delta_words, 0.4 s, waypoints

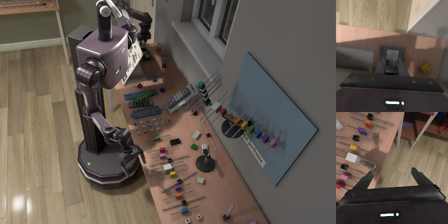R -57 1339 823, 34 88 -34, -71 0 -71, 110. L -96 1374 2068, -11 96 26, 92 0 39, 30. Base. Camera 1448, 6 73 68, 100 -9 0

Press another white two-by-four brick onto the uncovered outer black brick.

R right 0 tipleft 1 L right 2 down 22 near 4 close 10 B500500500
